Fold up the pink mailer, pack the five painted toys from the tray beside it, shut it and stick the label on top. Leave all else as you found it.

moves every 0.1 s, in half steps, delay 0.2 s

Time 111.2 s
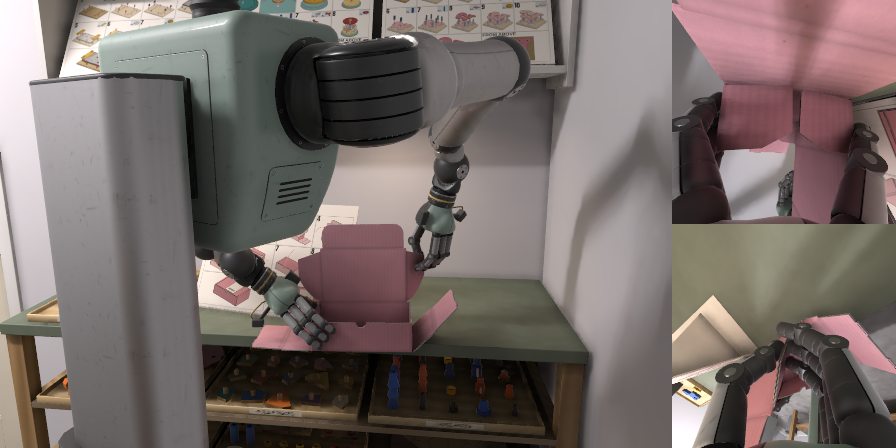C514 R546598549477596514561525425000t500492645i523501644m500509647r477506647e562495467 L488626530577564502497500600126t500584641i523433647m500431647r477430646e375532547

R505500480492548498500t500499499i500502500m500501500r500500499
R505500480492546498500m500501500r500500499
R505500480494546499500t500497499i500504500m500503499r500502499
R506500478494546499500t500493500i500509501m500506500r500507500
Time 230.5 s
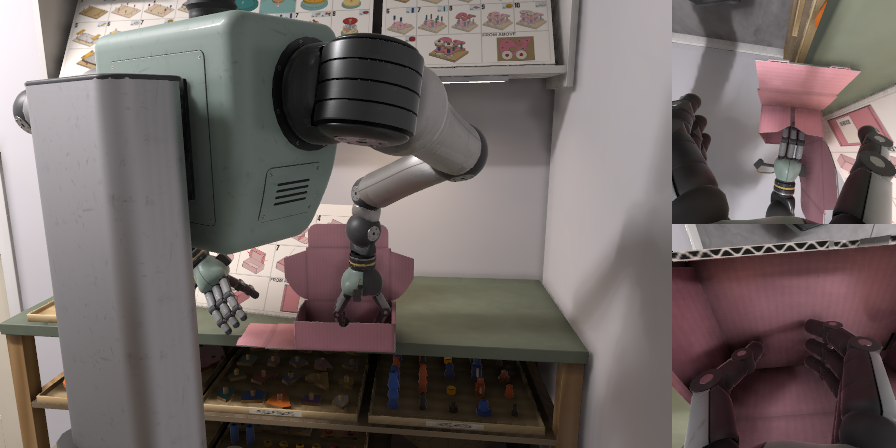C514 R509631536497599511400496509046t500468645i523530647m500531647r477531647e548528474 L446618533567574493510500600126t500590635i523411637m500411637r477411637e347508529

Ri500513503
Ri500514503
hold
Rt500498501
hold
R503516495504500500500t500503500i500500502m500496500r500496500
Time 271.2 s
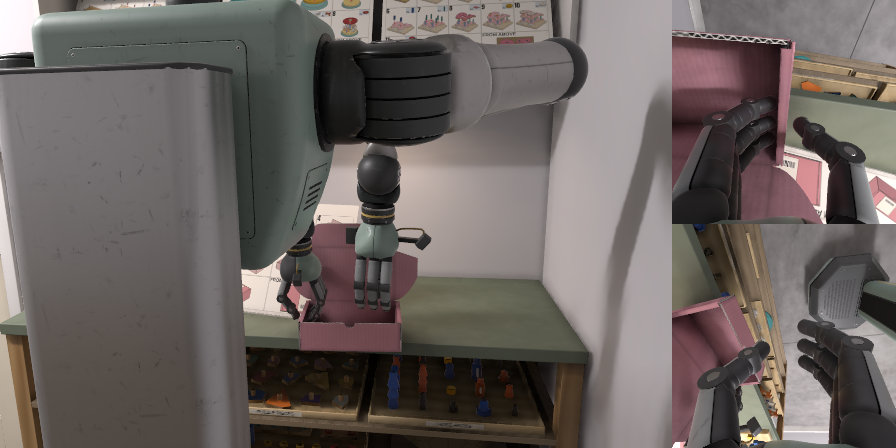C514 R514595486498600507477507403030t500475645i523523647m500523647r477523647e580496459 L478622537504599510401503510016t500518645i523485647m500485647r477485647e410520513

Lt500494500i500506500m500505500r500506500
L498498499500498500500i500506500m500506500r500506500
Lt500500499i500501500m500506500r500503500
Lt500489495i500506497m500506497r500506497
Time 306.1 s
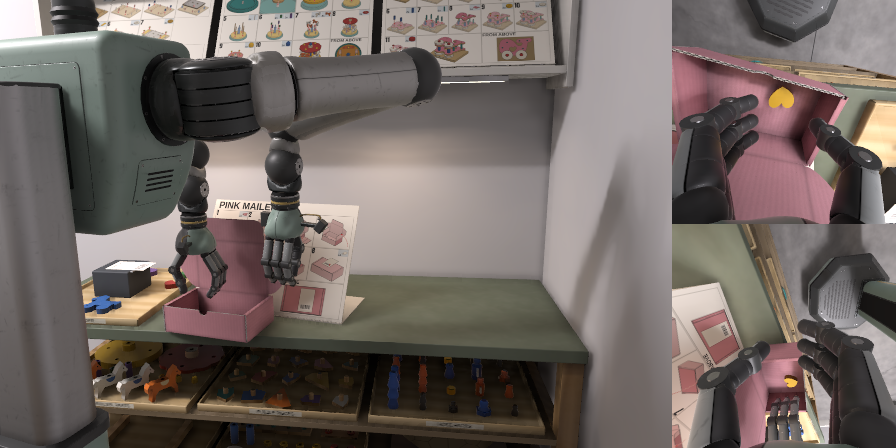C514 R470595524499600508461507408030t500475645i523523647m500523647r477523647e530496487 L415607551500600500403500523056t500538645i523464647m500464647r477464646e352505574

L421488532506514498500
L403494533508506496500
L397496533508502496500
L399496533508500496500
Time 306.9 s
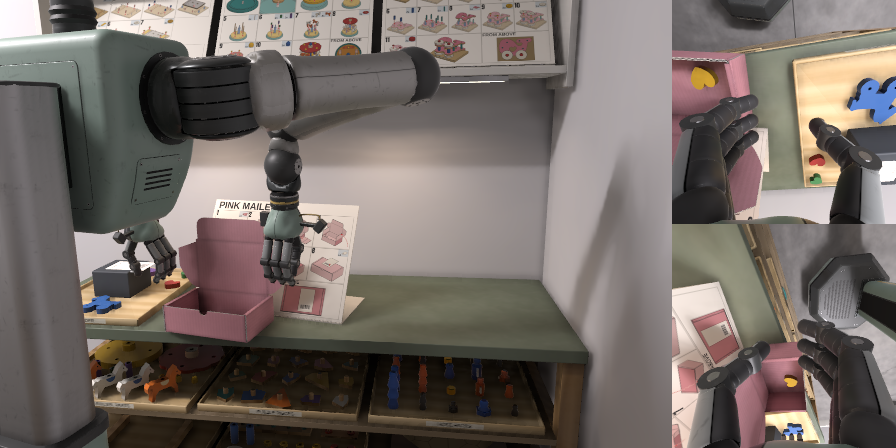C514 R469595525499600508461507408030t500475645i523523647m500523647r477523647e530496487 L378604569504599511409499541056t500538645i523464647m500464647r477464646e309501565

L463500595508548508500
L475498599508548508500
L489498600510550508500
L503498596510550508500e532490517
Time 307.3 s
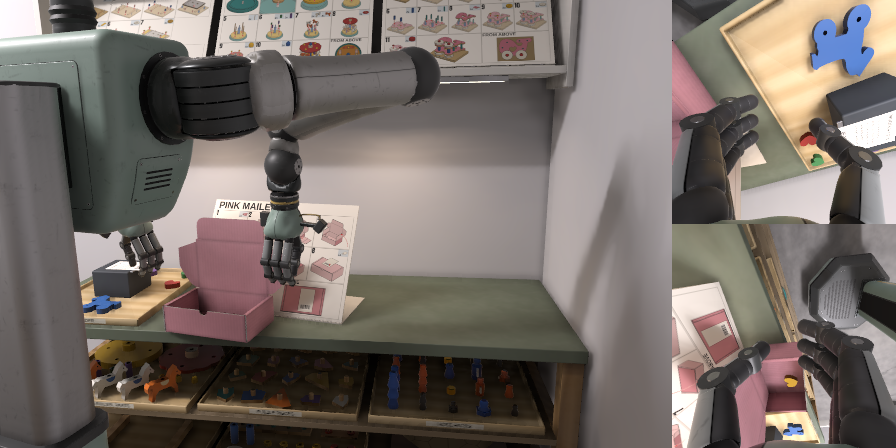C514 R469595525499600508461507408030t500475645i523523647m500523647r477523647e530496487 L369604590503599515427492568056t500538645i523464647m500464647r477464646e303500562

L513498594510550508500e545490523
L519496595510550508500e549490523
L521498597510550508500
L519498589510546508500
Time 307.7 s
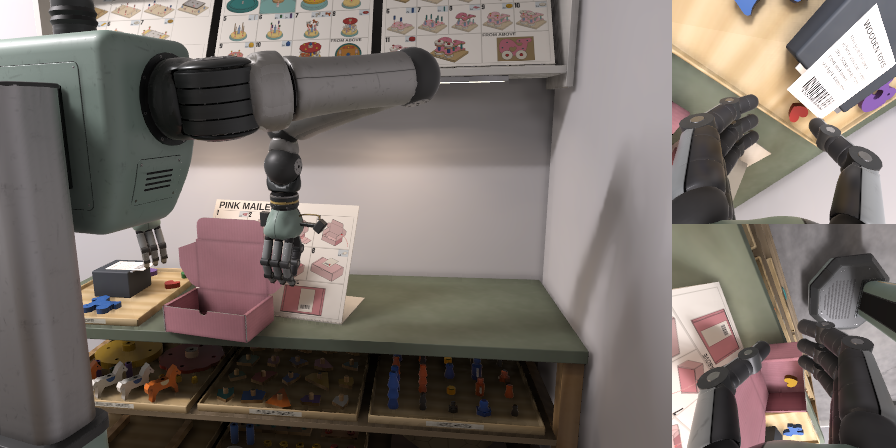C514 R469595525499600508461507408030t500475645i523523647m500523647r477523647e530496487 L371604612504598520458483589056t500538645i523464647m500464647r477464646e311498566

L512496554508530506500
L504496516
hold
hold
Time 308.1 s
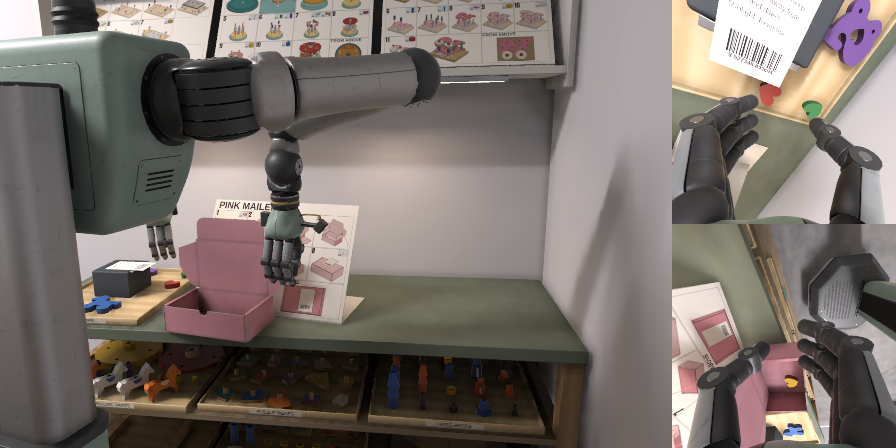C514 R470595525499600508461507408030t500475645i523523647m500523647r477523647e530496487 L374604625504597523480478595056t500538645i523464647m500464647r477464646e318498569

hold
hold
hold
hold
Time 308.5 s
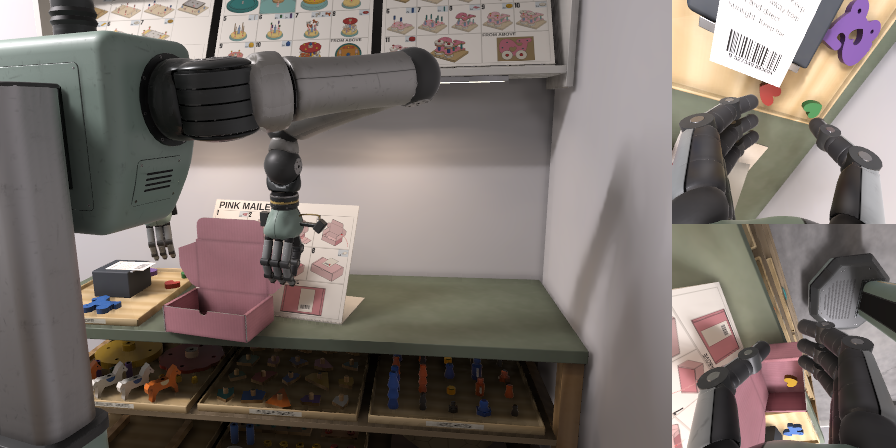C514 R469595525499600508461507408030t500475645i523523647m500523647r477523647e530496487 L374604624504597524480477595056t500538645i523464647m500464647r477464646e317498568

L500498496
hold
hold
hold
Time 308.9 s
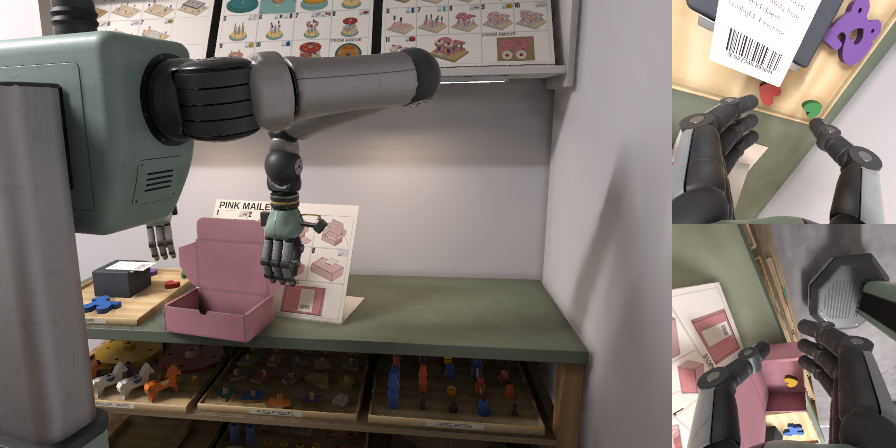C514 R469595525499600508461507408030t500475645i523523647m500523647r477523647e530496487 L374604624504597524480477595056t500538645i523464647m500464647r477464646e317498568

L500524500486506504500e528524511
L502552500472510507500e561542524
L504566500468512507500
L504564502474510505500
L500564498484506504500
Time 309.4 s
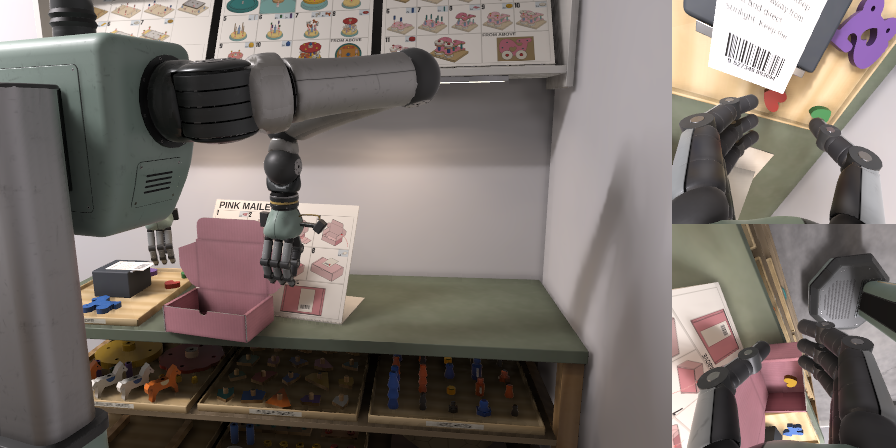C514 R469595525499600508461507408030t500475645i523523647m500523647r477523647e530496487 L374614624501600507486493599056t500538645i523464647m500464647r477464646e328505572

L500562496
L498550496
L498532496
L498516498
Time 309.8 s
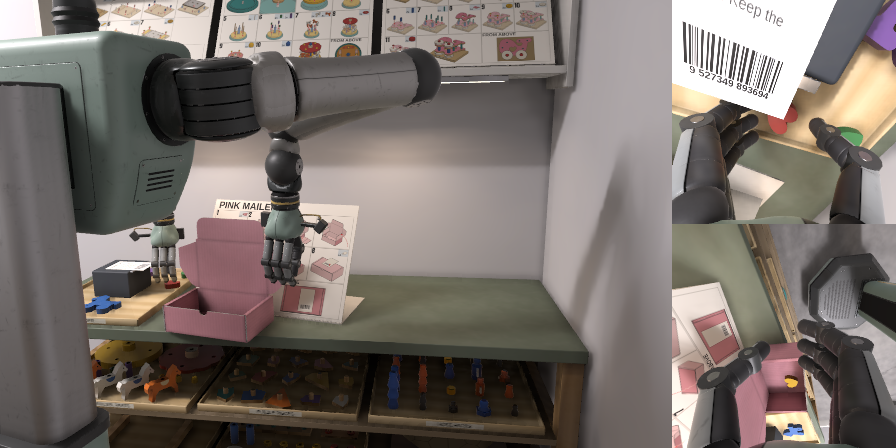C514 R470595525499600508461507408030t500475645i523523647m500523647r477523647e530496487 L375627624500600499489501599056t500538645i523464647m500464647r477464646e337514573

hold
hold
Lt500498500i500502500m500502500r500502500
Lt500495500i500505500m500505500r500505500
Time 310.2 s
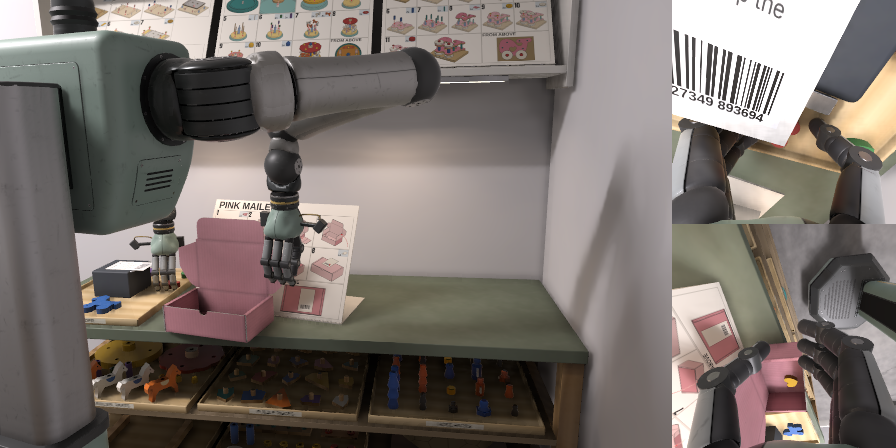C514 R470595525499600508461507408030t500475645i523523647m500523647r477523647e530496487 L374629624500600500489500599056t500537645i523463647m500464647r477464646e338516573

Lt500491500i500509500m500509500r500508500
Lt500489500i500512500m500511500r500511500
Lt500488500i500512500m500512500r500512500
Lm500508500r500507500
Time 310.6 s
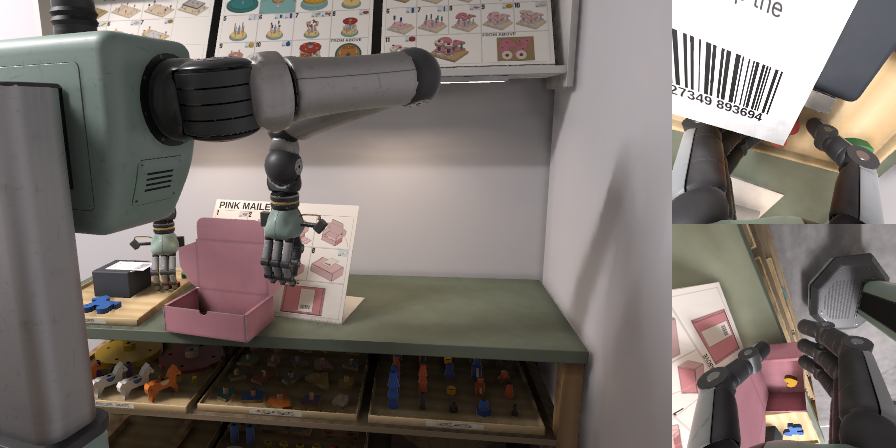C514 R470595525499600508461507408030t500475645i523523647m500523647r477523647e530496487 L375629624500600500489500599043t500532645i523470647m500470647r477471647e338516573

Lt500488497i500506499m500506499r500505499
Lt500478492i500509497m500511497r500509497
Lt500471486i500513495m500517494r500514495
Lt500473487i500510496r500514495
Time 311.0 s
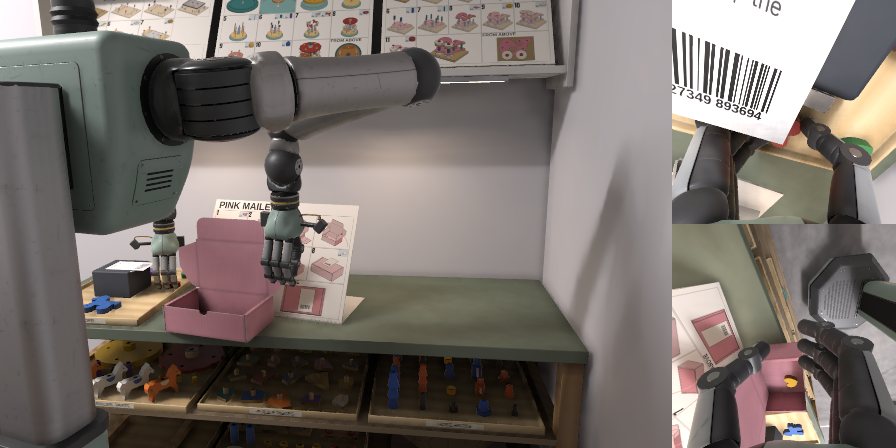C514 R470595525499600508461507408030t500475645i523523647m500523647r477523647e530496487 L375629624500600500489500599032t500525645i523480646m500475647r477477646e338516573

L500498494t500473488i500508498m500521494r500517495
L500488494m500522493r500518494
L500470496502500500500i500502500r500519494
L500436498506500498500t500476490m500524493
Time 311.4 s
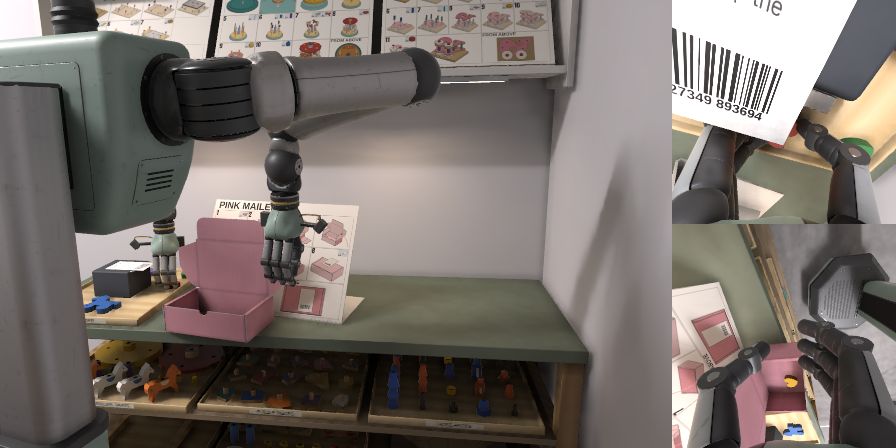C514 R470595525499600508461507408030t500475645i523523647m500523647r477523647e530496487 L375629624500600500489500599031t500521643i523491642m500473647r477476647e337515573

L500408496512500498500
L498400494520500497500
L498408492524500495500e433444482
L500442494516500496500
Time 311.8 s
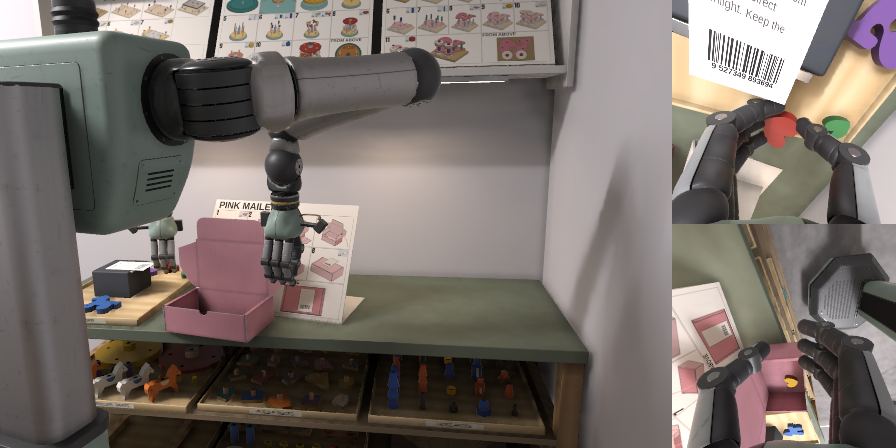C514 R470595525499600508461507408030t500475645i523523647m500523647r477523647e530496487 L375611624502600510489491599031t500521643i523492642m500473647r477476647e325504571

L502478498506500498500
L502498500
hold
L498498492500496500500
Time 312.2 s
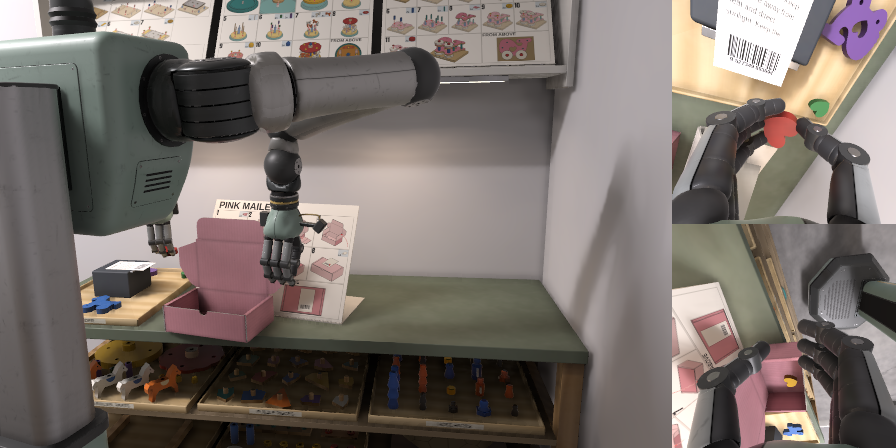C514 R470595525499600508461507408030t500475645i523523647m500523647r477523647e530496487 L375604624504598517489483598031t500521643i523492642m500473647r477476647e320500569

L491498456498478498500
L482498419496458494500
L477498403496448492500
L479496403494448492500
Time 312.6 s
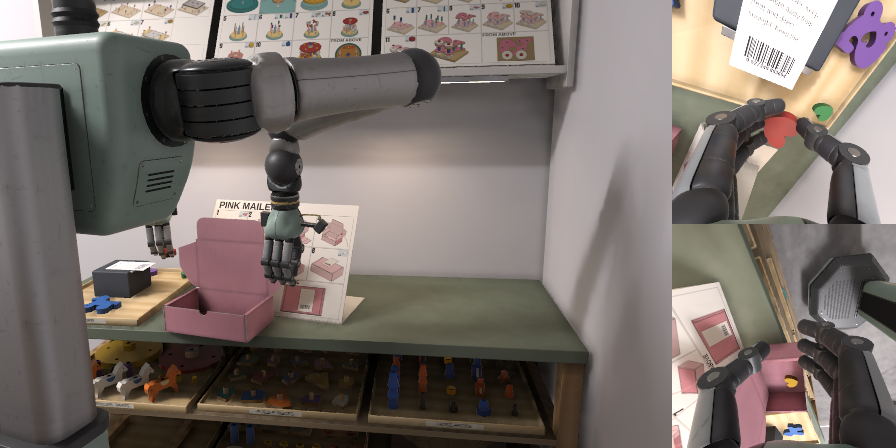C514 R470595525499600508461507408030t500475645i523523647m500523647r477523647e530496487 L373604616503599516473485595031t500521643i523492642m500473647r477476647e314500567

L483498403494448492500e463506481
L489500406494450494500e468506483
L503500404494450494500e478506487
L515500400494448492500e496508498
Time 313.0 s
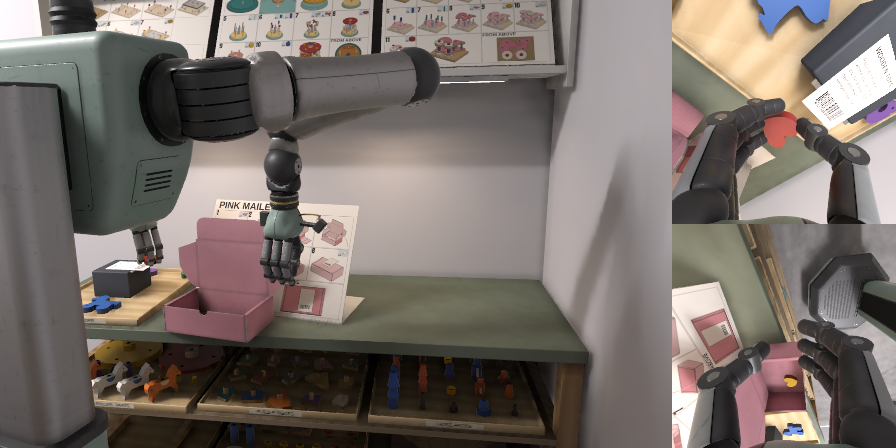C514 R469595525499600508461507408030t500475645i523523647m500523647r477523647e530496487 L369604595503599515437490577031t500521643i523492642m500473647r477476647e303502562

L531498397494446492500
L543496403494450494500
L557498414492460496500
L572500424492468498500
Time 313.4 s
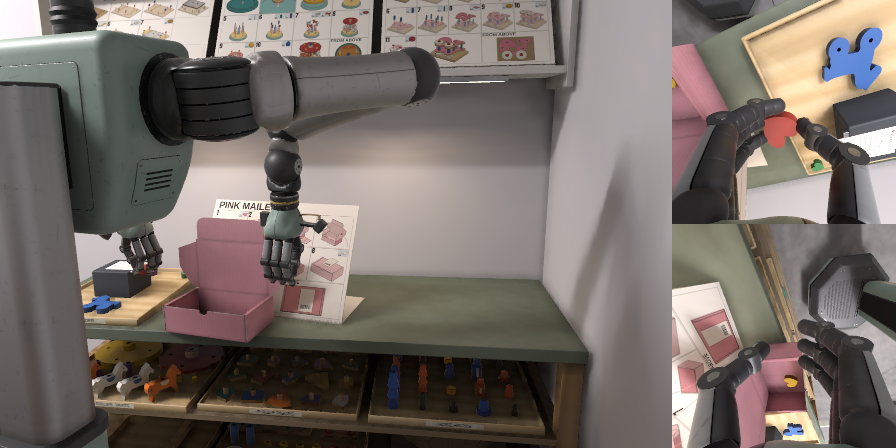C514 R469595525499600508461507408030t500475645i523523647m500523647r477523647e530496487 L376604571504599512411498545031t500521643i523492642m500473647r477476647e305504563

Re500502500 L588502441490482502500m500524491r500520493e605502543
L597502455490496504500e621500540
L603500461490500504500e623504530
Re500502500 L605500461490500502500e623494520
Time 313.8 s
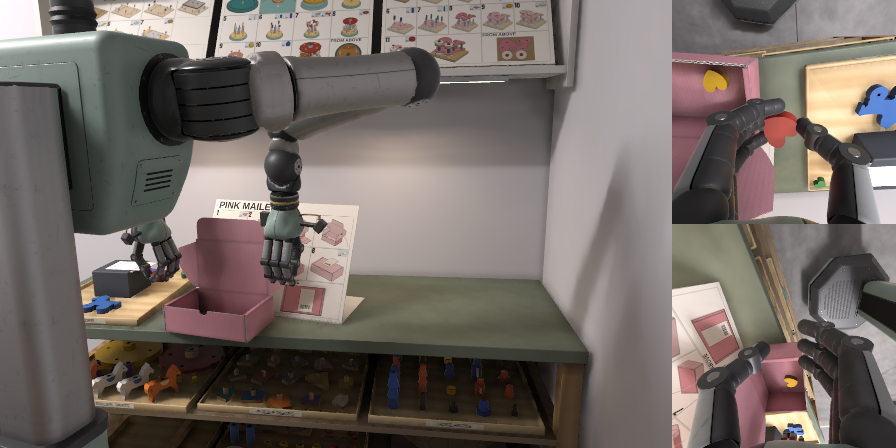C514 R470595525499600508461507408030t500475645i523523647m500523647r477523647e530496487 L393605560502600506406499535030t500522643i523492642m500473647r477476647e326505571

L603506463492506502500e624486510
L603510465494516502500e622496500
L599522469496530500500e610512493
L591534473500540498500
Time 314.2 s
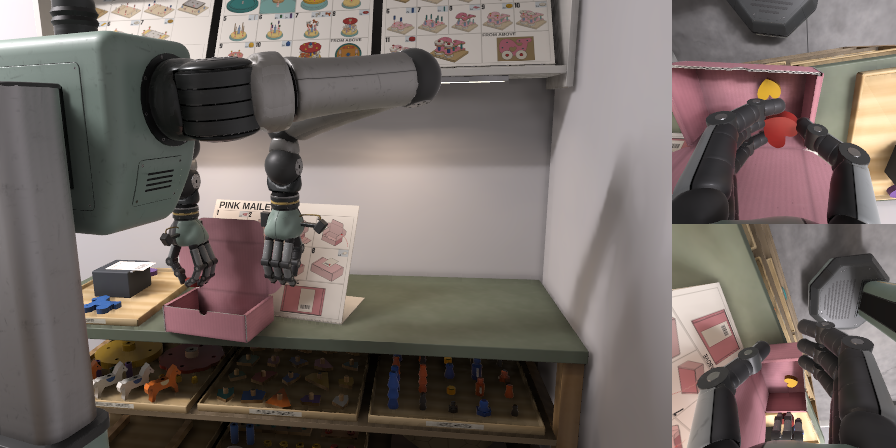C514 R470595525499600508461507408030t500475645i523523647m500523647r477523647e530497487 L416606552500600500408499540030t500522643i523492642m500473647r477476646e353503574

L561552482502530498500
L528566489500512498500e534558489
L508574496t500476491
L498570500
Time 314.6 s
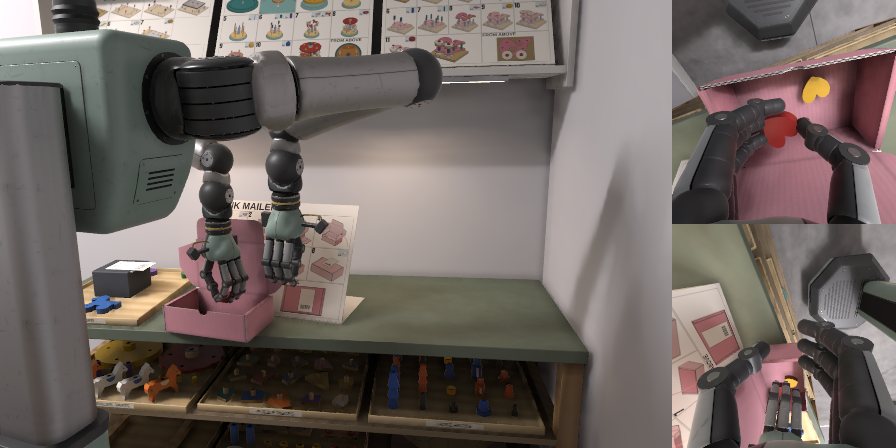C514 R470595524499600508461507408030t500475645i523523647m500523647r477523647e530496487 L431617548499600500419500558030t500522643i523492642m500473647r477476646e370512571

L496556500
L496536498
L498518498
hold
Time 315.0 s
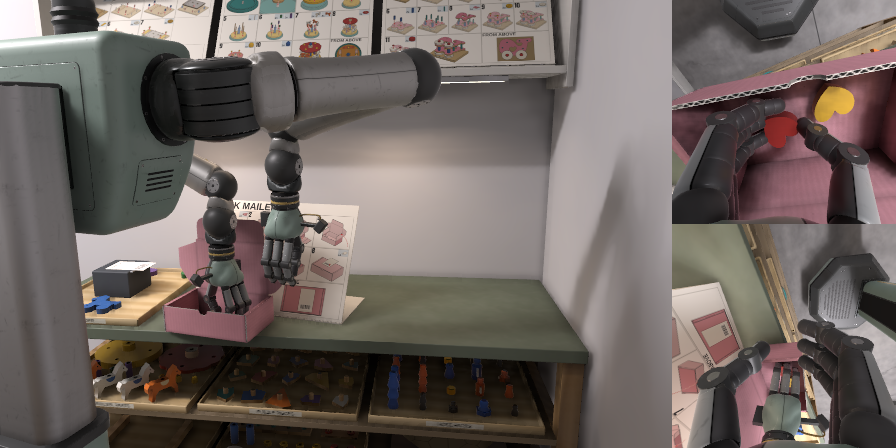C514 R470595525499600508461507408030t500475645i523523647m500523647r477523647e530496487 L431630548500600499419500558031t500522644i523492642m500474647r477477646e371520569

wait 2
Lt500487496m500512497r500510498
Lt500501500m500501500r500501500
Li500499500m500499500r500499500
hold
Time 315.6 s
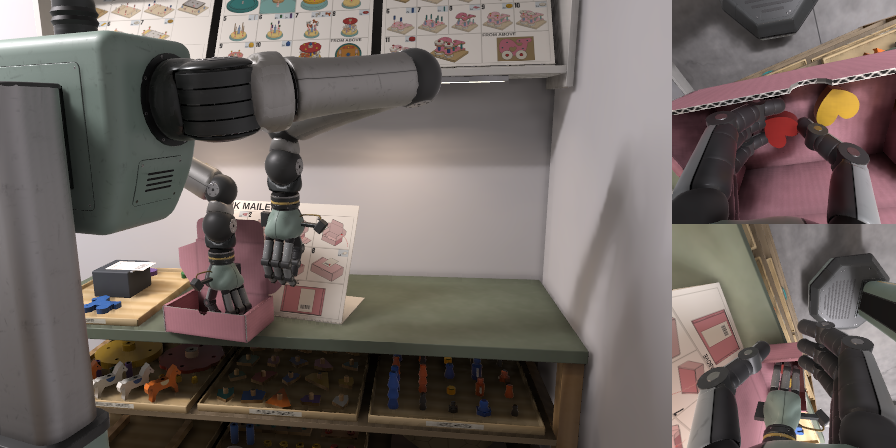C514 R470595525499600508461507408030t500475645i523523647m500523647r477523647e530497487 L431630548500600500419500558031t500523645i523492642m500474647r477477646e371521569

Lt500500499i500498500m500499500r500499500
Lt500501500i500498500m500499500r500499500
Lt500505500i500494501m500495500r500495500
Lt500509500i500484503m500491500r500490500
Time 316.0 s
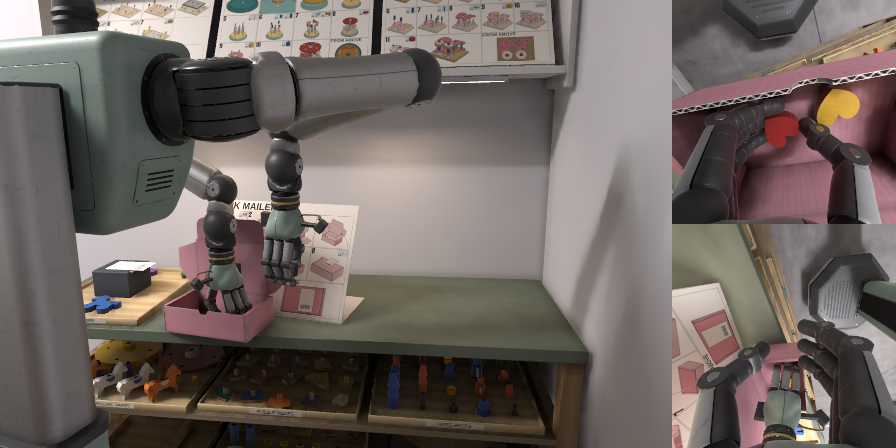C514 R470595524499600508461507408030t500475645i523523647m500523647r477523647e530497487 L431630548500600500419500558035t500525644i523491642m500472647r477475646e371521569

Lt500513500i500479504m500487500r500486500
Lt500513500i500482503m500488500r500487500
L498498498t500511500i500489502m500490500r500490500
Lt500503501
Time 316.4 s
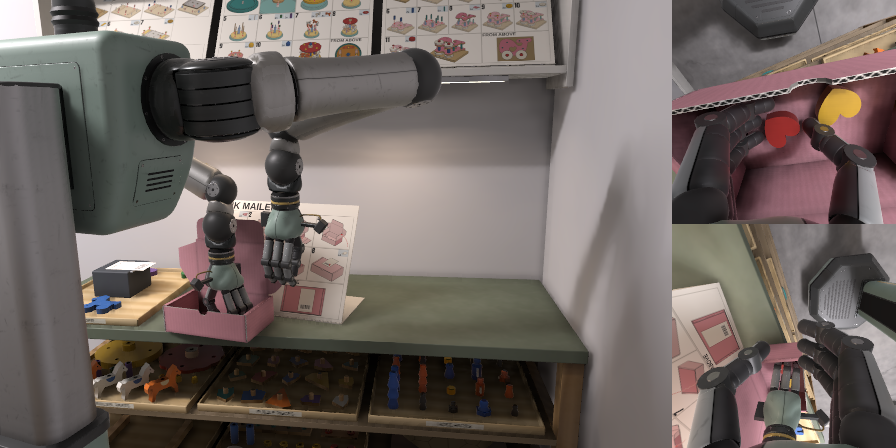C514 R470595525499600508461507408030t500475645i523523647m500523647r477523647e530497487 L431630548500600500419501558052t500534645i523474645m500463647r477465646e371521569

Lt500498500i500497500m500499500r500499500
Lm500505500r500505500
Lt500496500m500507500r500507500
Lt500498500m500507500
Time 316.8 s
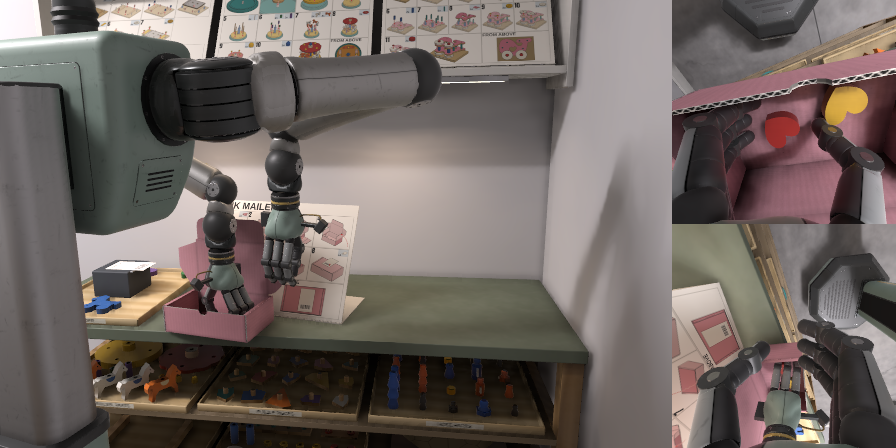C514 R470595525499600508461507408030t500475645i523523647m500523647r477523647e530496487 L431630548500600499419500558064t500539645i523467647m500457647r477459646e371521569

Lm500505500
hold
L498484498
L498458498
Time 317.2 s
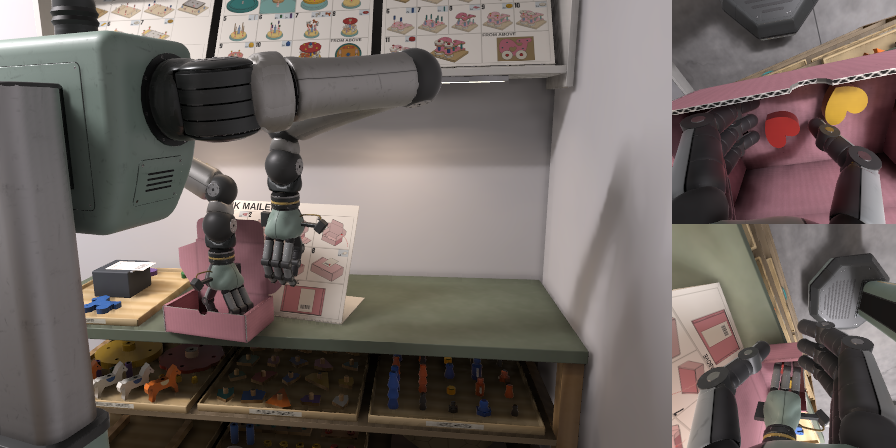C514 R470595525499600508461507408030t500475645i523523647m500523647r477523647e530496487 L431630548500600499419500558054t500536645i523466646m500464647r477465646e371521569

L496430500
L492410502
L472412507500490502500e472442511
L442430514500474502500
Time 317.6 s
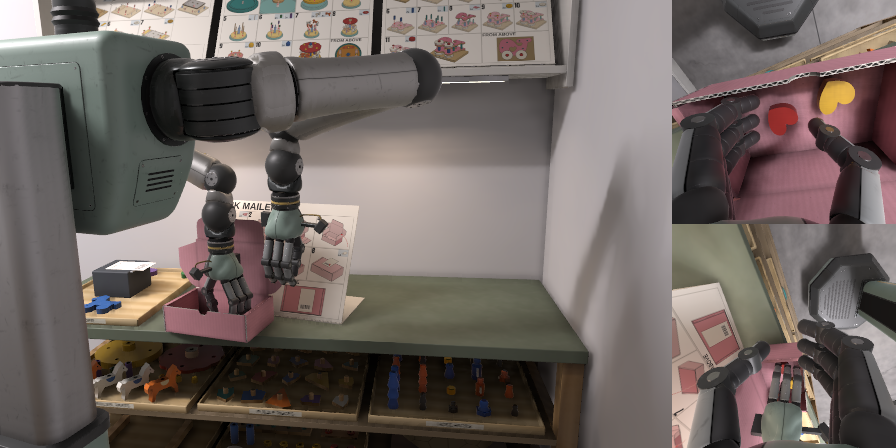C514 R470595525499600508461507408030t500475645i523523647m500523647r477523647e530496487 L431620548501600500419501558054t500536645i523466646m500465647r477465646e368513571

L415454521500466500500
L401472525502468500500
L397482531504476498500
L397492531506488498500
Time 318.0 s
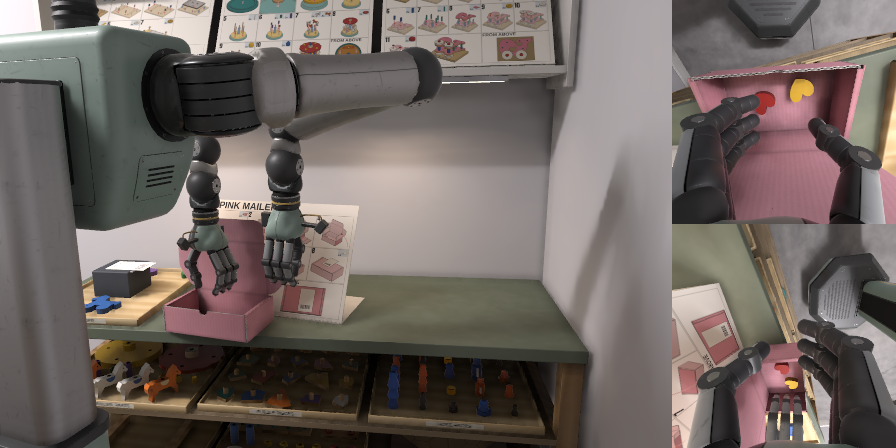C514 R470595524499600508461507408030t500475645i523523647m500523647r477523647e530496487 L417606552500600500409500542054t500536645i523466646m500465647r477465646e350505574

L397496531508498498500e392488489
L401496531510502496500e391486479
L405496537510502496500
L411496545510504498500
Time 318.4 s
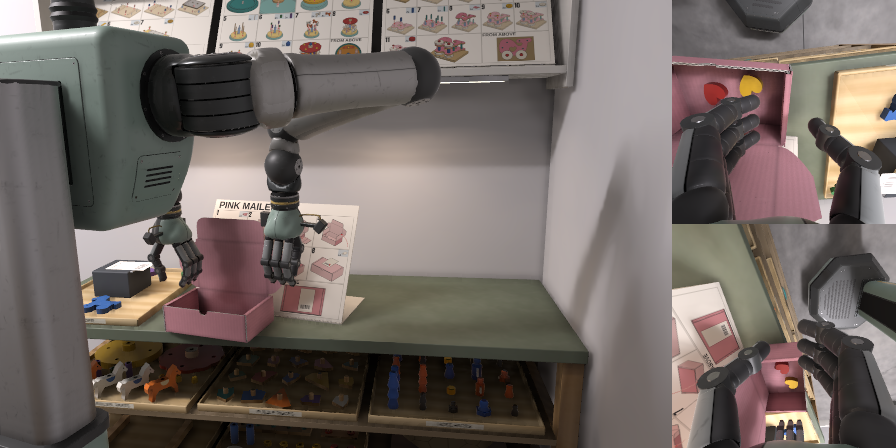C514 R470595525499600508461507408030t500475645i523523647m500523647r477523647e530496487 L395604559502600506406500535054t500536645i523466646m500465647r477465646e325503571

L422498556510514502500
L436500566510532508500
L452498577510544512500
L466498583510548512500e490486494
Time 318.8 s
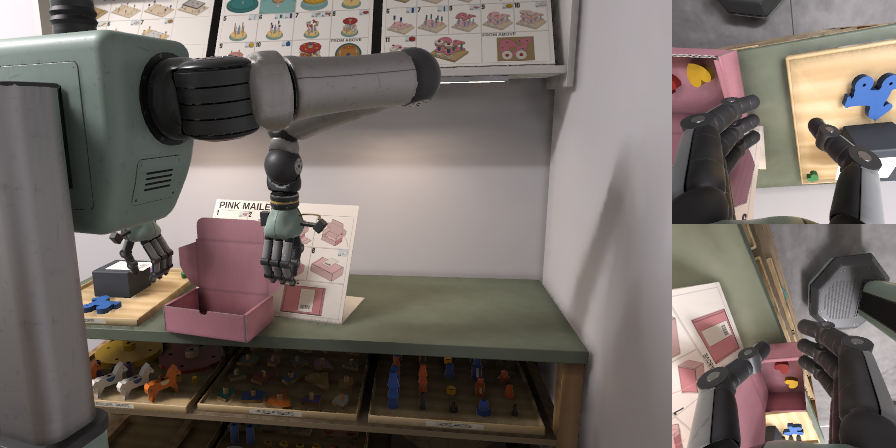C514 R469595525499600508461507408030t500475645i523523647m500523647r477523647e530496487 L375604573503599513412496547054t500536645i523466646m500465647r477465646e306503564

L475500585510548512500
L486498582510548512500
L498498578512548512500
L508498576512546512500
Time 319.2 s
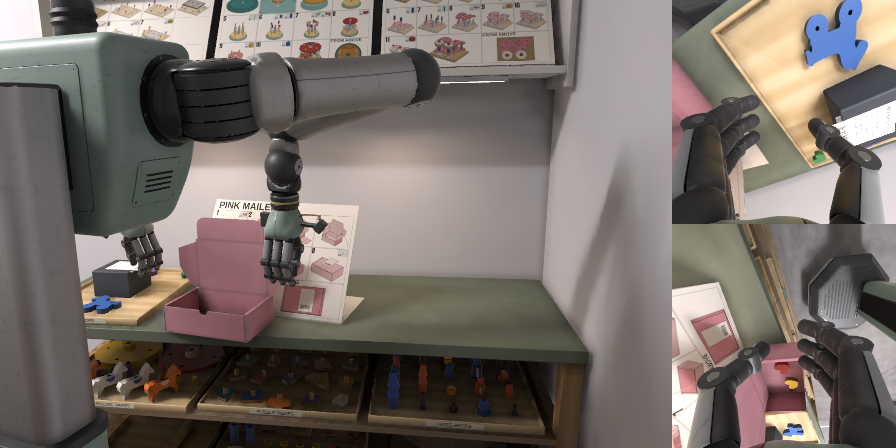C514 R470595525499600508461507408030t500475645i523523647m500523647r477523647e530497487 L369604590500598519431486571054t500536645i523466646m500465647r477465646e305501563

L514498578510548512500
L520498579510548510500
L520498577512548510500e540490517
L520498577512548512500
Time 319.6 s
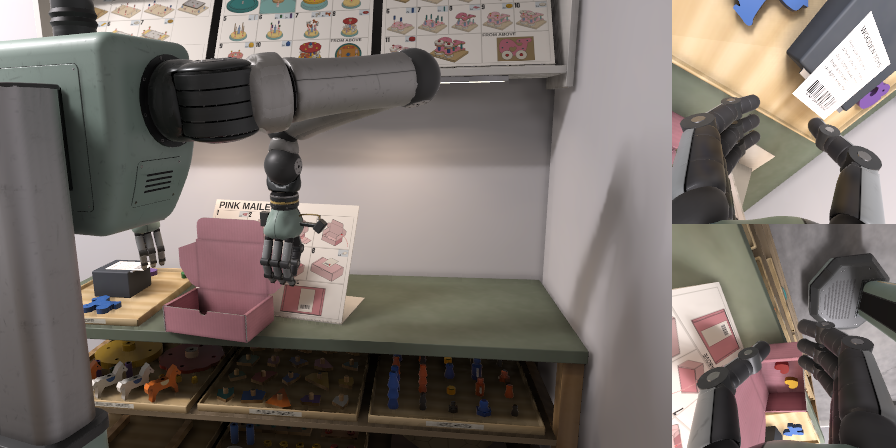C514 R469595525499600508461507408030t500475645i523523647m500523647r477523647e530497487 L371604607499597525462476589054t500536645i523466646m500465647r477465646e311500566

L520496577512548512500
L518498575510548512500
L518498579512548512500e532516511
L518498577512546510500e532518511
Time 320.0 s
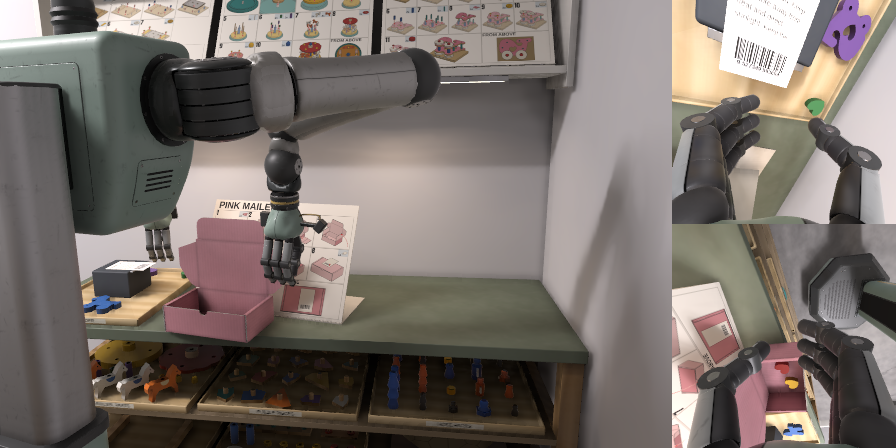C514 R470595525499600508461507408030t500475645i523523647m500523647r477523647e530497487 L376604627501594533504467594054t500536645i523466646m500465647r477465646e320499569

L518498575510546510500e538512511
L518496577512548512500e540518511
L514498558510538508500e532520509
L505498524e516514504
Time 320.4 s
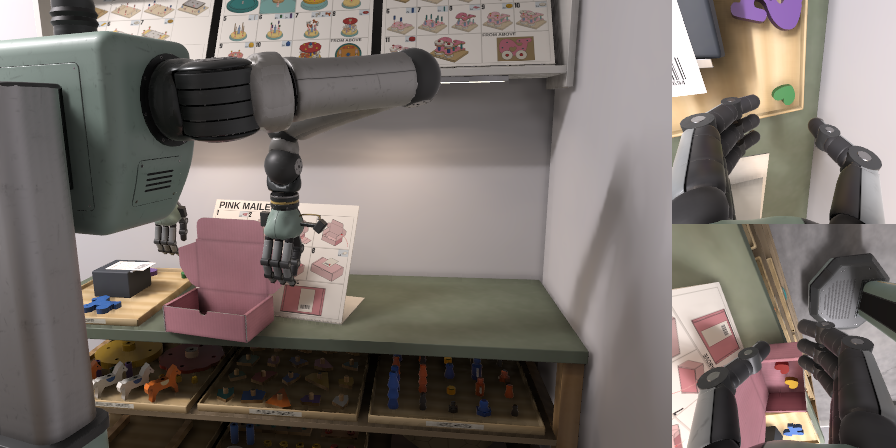C514 R469595525499600508461507408030t500475645i523523647m500523647r477523647e530496487 L380604643505592538535463586054t500536645i523466646m500465647r477465646e327502572

L502496502502504500500e506510502
Le504504500
hold
L500496498
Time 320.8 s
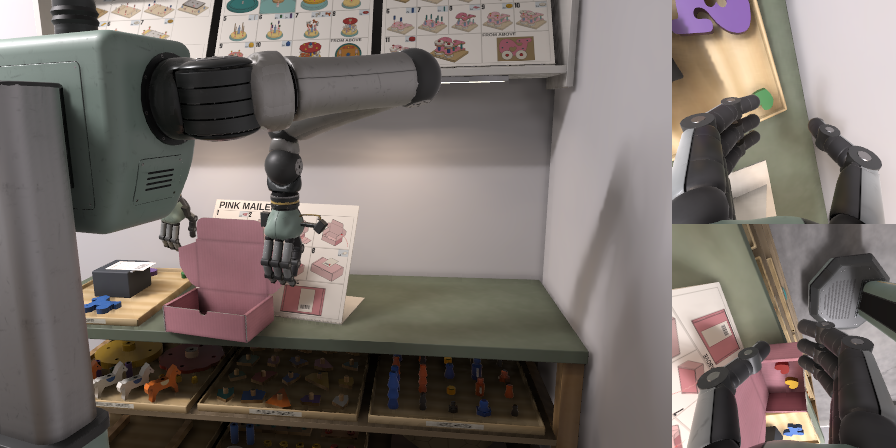C514 R470595525499600508461507408030t500475645i523523647m500523647r477523647e530496487 L382604648508591540547461580054t500536645i523466646m500465647r477465646e328503572

hold
L500498498
hold
Le500524500
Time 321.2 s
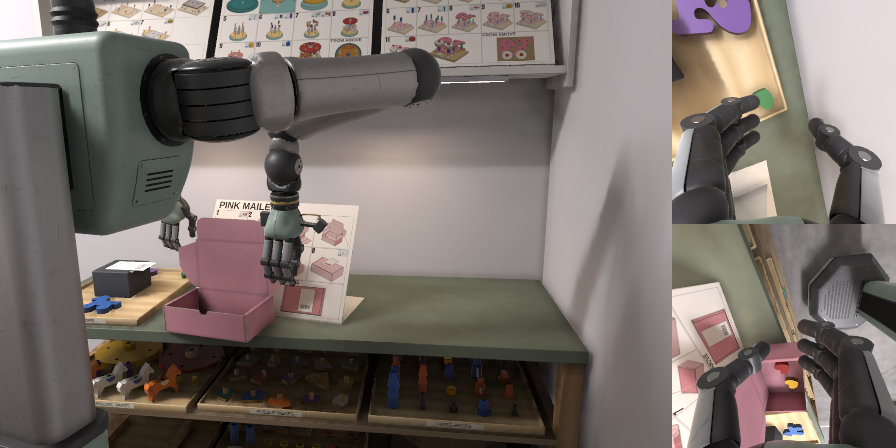C514 R470595525499600508461507408030t500475645i523523647m500523647r477523647e530497487 L381604648508591540547461580054t500536645i523466646m500465647r477465646e328503572

Le494538498
Re498502502 L500498498e488552496
Le482570493
Le490554494
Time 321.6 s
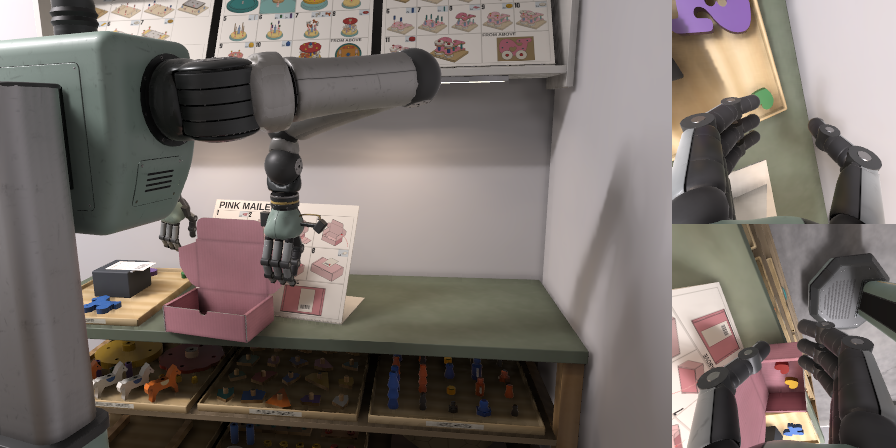C514 R470595525499600508461507408030t500475645i523523647m500523647r477523647e530497487 L382604648508591540547461579054t500536645i523466646m500465647r477465646e326508571

Le496540494
Le498540494
Le502542494
Le504540494
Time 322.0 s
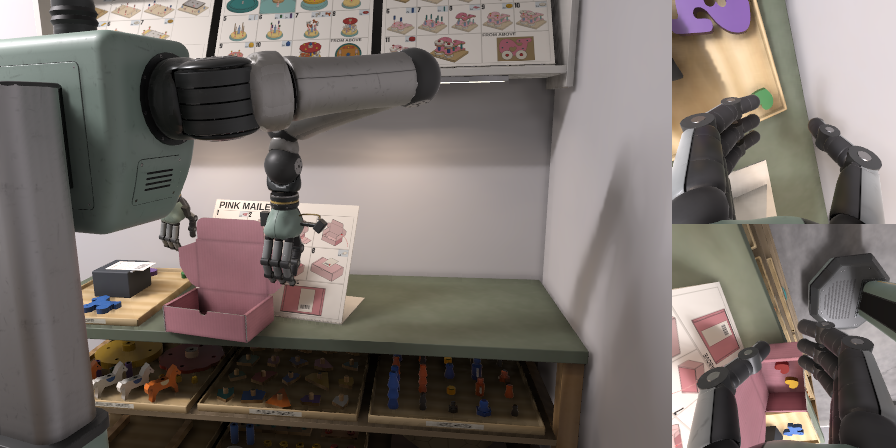C514 R469595525499600508461507408030t500475645i523523647m500523647r477523647e530497487 L381604648508591540546461580054t500536645i523466646m500465647r477465646e323518570

L500498498e506538494
Le508542492
L500496498e510542492
Le512540492
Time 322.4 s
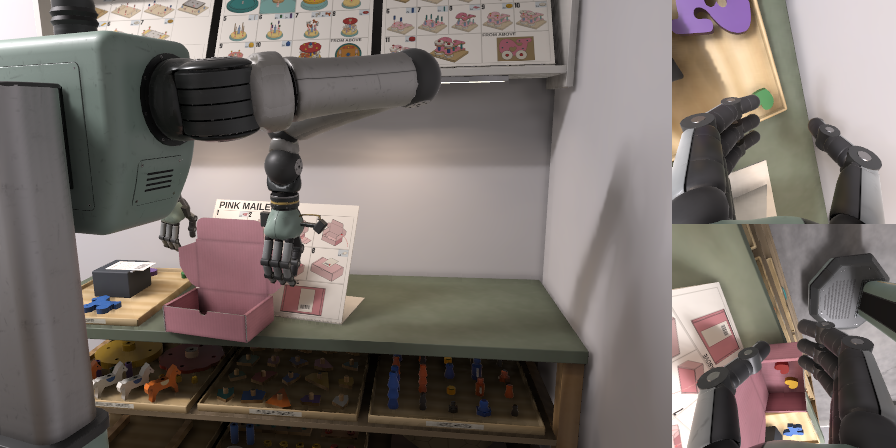C514 R470595525499600508461507408030t500475645i523523647m500523647r477523647e530497487 L381604648508592540546462580054t500536645i523466646m500465647r477465646e323527568

L502496498502500502500e512540490
Le514538490
Le516538488
Le516538488
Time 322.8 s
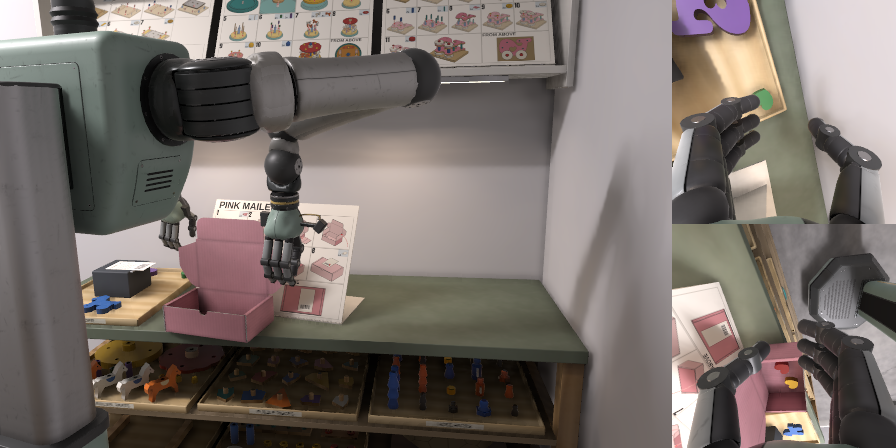C514 R469595525499600508461507408030t500475645i523523647m500523647r477523647e530497487 L381604648507591540547462579054t500536645i523466646m500465647r477465646e324535565

Le518538489
Le520538487
Le522536487
L500498498e524536487
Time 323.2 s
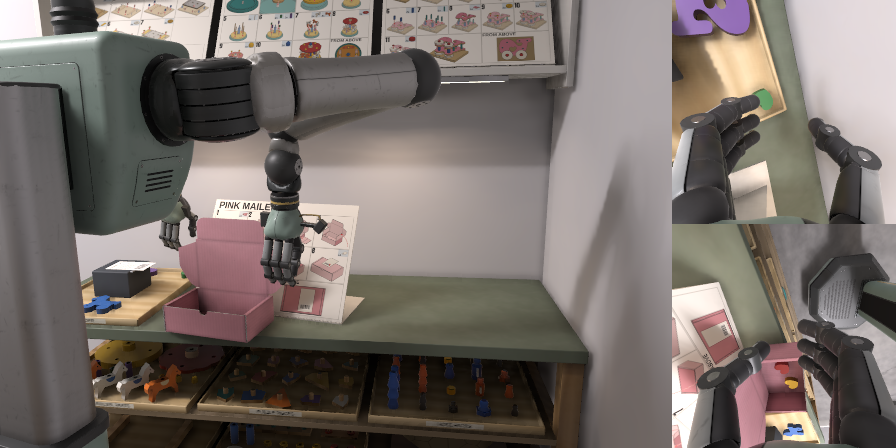C514 R469595525499600508461507408030t500475645i523523647m500523647r477523647e530497487 L381604648507591540547462580054t500536645i523466646m500465647r477465646e327544562

Le526536485
Le526534485
L500496496502498500500e526532485
Le529532483
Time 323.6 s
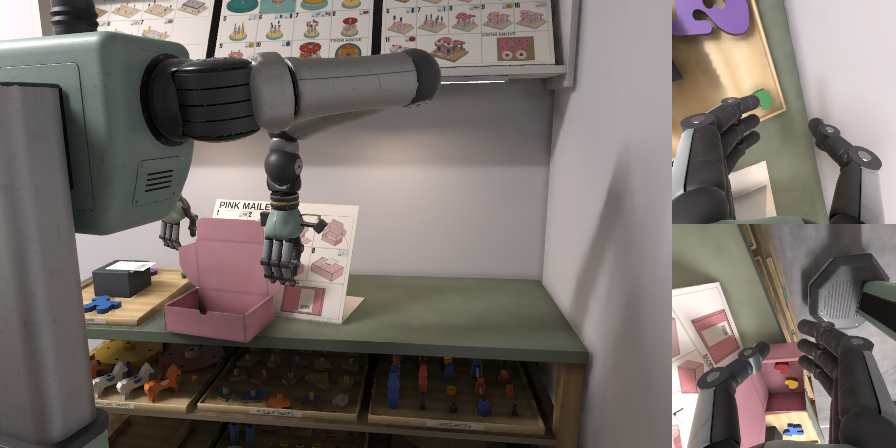C514 R470595525499600508461507408030t500475645i523523647m500523647r477523647e530497487 L381604648508592540547462580054t500536645i523466646m500465647r477465646e332552559

L500500498498500502500i500499500e532522489
L500516500486506506500e540488513
L502530502474512509500e545454535
L502534502470516509500
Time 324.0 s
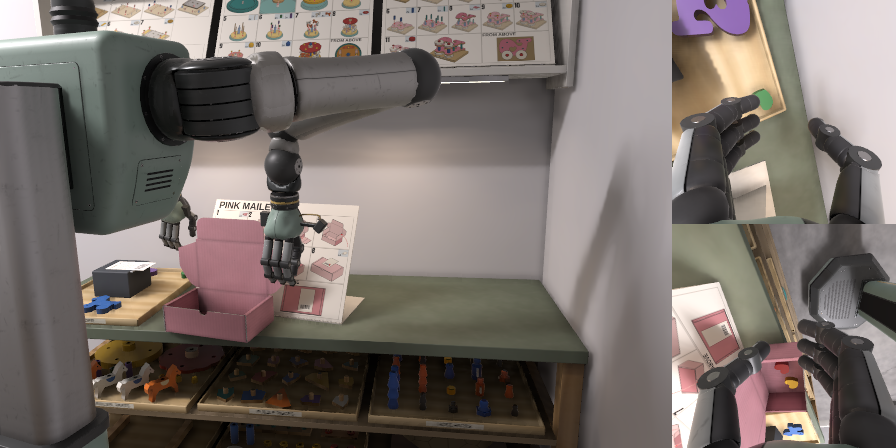C514 R469595525499600508461507408030t500475645i523523647m500523647r477523647e530497487 L381605648507592538547464580054t500536645i523465646m500465647r477465646e339555558

L502536500470516509500
L500536502474514509500
L498542498478510509500e561428528
L496552494488506506500e544472507
